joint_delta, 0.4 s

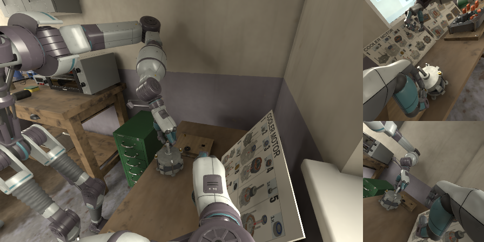R joints 76 30 -42 71 119 -80 -76, 771 -64 169, -9 56 -82, -14 81 57, 19, tips 24 31 133, 25 86 135, 8 54 93. L joints 126 59 -131 131 33 -42 69, 566 170 77, 0 0 -100, -87 49 0, 0, tips 25 -44 134, 28 -71 136, 9 -54 82. Torso joints 459. Base. Camera 811 -359 535, -27 82 -51, 96 28 -4

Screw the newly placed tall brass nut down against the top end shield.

R501500500501500500501500t500499500i500500500m500501500 L497503506500502499497504t500503500i500496499m500500503 B500500500
